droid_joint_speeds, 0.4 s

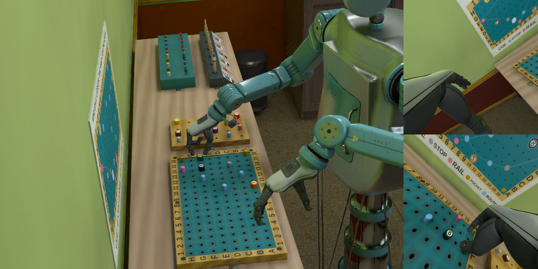R joints 4 43 -16 106 16 -60 41, 449 -361 75, 6 -1 -100, 98 -21 6, 14, tips 15 26 124, 15 67 126, 7 43 73. L joints 88 84 -80 129 66 -69 50, 416 344 328, 0 0 -100, -100 0 0, 96, tips 15 12 123, 21 -106 124, 4 -106 125. Torso joints 440. Base. Camera 815 1382 1189, -18 -84 -51, -97 25 -6

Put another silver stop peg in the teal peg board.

[0.15, 0.35, 0.06, -0.63, 0.73, 0.53, -0.55, 0.86, 0.000, 0.000, 0.000, 0.000, 0.000, 0.000, 0.000, 0.003, 0.002, 0.00, 0.00, 0.00, 0.00, 0.00, 0.00, 0.00, 0.00, 0.000, 0.000, 0.000, 0.000, 0.000, 0.000, 0.000, 0.000, 0.000, 0.000, 0.000, 0.000, 0.000]
